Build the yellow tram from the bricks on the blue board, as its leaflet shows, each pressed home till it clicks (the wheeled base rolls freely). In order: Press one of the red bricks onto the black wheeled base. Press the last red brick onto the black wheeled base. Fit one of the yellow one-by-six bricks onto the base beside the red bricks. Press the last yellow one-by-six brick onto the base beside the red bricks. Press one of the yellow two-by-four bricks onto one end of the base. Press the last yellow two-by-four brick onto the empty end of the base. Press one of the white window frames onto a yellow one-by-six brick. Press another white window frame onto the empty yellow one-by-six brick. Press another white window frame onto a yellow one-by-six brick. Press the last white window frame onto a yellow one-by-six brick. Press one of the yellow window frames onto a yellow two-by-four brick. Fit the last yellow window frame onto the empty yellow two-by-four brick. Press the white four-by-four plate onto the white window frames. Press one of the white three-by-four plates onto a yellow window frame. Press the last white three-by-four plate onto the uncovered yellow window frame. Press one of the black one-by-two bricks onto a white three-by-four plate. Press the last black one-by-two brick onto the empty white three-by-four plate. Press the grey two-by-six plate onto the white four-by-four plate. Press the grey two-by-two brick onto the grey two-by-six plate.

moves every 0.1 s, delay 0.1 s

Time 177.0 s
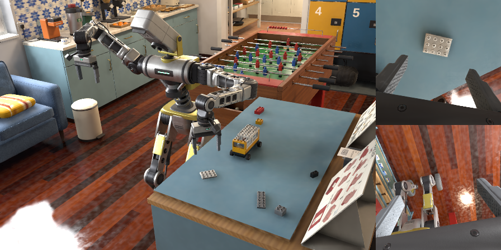C527 R365655693500600500416500554110e364607765 L507700582500600500402500479088e555654635

L501517501
L502535501
L502540501
L501534500
L501520500
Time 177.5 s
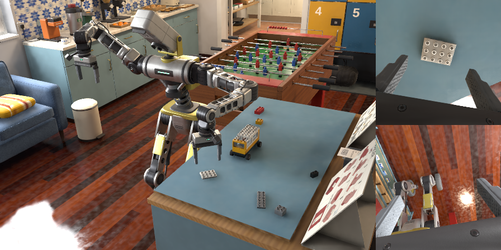C527 R365655693500600500416500554110e364607765 L507714582500600500402500479088e556657635

hold
hold
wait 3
L500500501
hold
hold
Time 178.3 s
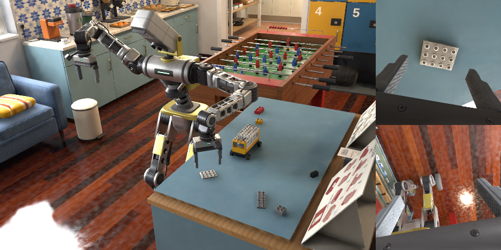C527 R365655693500600500416500554110e364607765 L507717582500600500402500479088e556658635

hold
L500512500
L500524500
L500527500
L500523500500499500500
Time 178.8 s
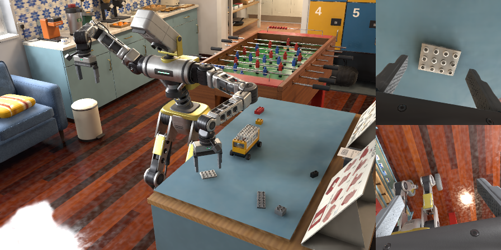C527 R365655693500600500416500554110e364607765 L507724582500600500402500479088e556659635

L500514500
L500506500
hold
hold
L500500500500500500460
